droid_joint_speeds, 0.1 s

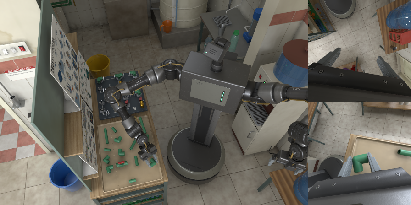R joints 82 47 -116 109 -28 -13 -99, 515 -207 74, 28 46 -84, 86 -51 1, 44. L joints -20 133 23 115 -68 35 138, 420 447 398, 0 0 -100, 0 100 0, 110. Torso joints 815. Camera 1038 70 1549, -53 -25 -81, -38 92 -3

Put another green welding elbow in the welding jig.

[0.17, 0.52, 0.03, 0.50, -0.18, -0.19, 0.29, 0.67, -0.01, 0.01, 0.00, -0.01, 0.00, 0.00, 0.00, 0.00, -0.001]
